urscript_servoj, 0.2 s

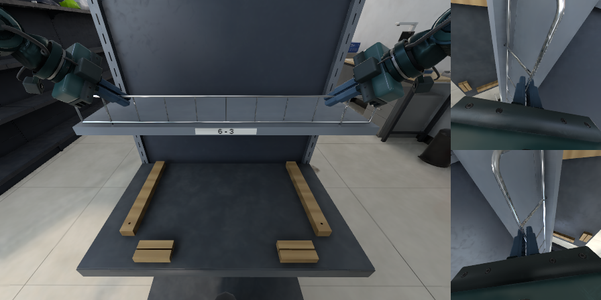R joints -19 137 20 97 -26 37 88, 549 -262 385, 57 44 -69, -77 1 -64, 4. L joints -29 126 39 97 -49 44 104, 551 254 384, 58 -44 -69, 77 0 64, 4. Torso joints 321. Base. Head 0 34. Camera 118 0 527, 83 0 -56, 0 -100 0
servoj([-0.3360, 2.3831, 0.3461, 1.6897, -0.4489, 0.6532, 1.5393]) # right
rq_move(245) # right
servoj([-0.5081, 2.2010, 0.6783, 1.6978, -0.8500, 0.7699, 1.8183]) # left
rq_move(245) # left
set_torso([0.321])
set_base([0.000, 0.000, 0.0000])
set_head([0.0009, 0.5996])

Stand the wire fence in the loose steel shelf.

servoj([-0.3552, 2.3811, 0.3517, 1.6788, -0.4389, 0.6627, 1.5351]) # right
rq_move(255) # right
servoj([-0.5202, 2.2153, 0.6754, 1.6848, -0.8377, 0.7806, 1.8253]) # left
rq_move(255) # left
set_base([0.000, 0.000, 0.0003])
